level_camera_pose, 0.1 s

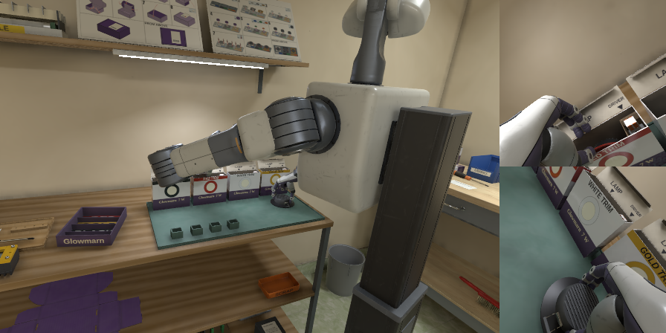R 192 532 1205, 0 100 0, -85 0 53, 64, tips 15 8 125, 24 87 125, 6 87 125, -10 42 57, -22 42 52. L -155 410 1155, -11 97 23, 48 25 -84, 20, tips 15 -30 124, 24 -65 125, 7 -64 125, -10 -40 61, -22 -40 55. Camera 564, 2 31 95, 100 -7 0
R548633551500600500415500553064t500500500i500500500m500500500r500500500l500500500 L461602539489597523548525416020t500500500i500500500m500500500r500500500l500500500

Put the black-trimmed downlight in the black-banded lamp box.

R547624551495600498415497552050t504544490i498476497m500477495l500500499 L463595537491597523543525413021t500501500m500500499r500500502l500500502
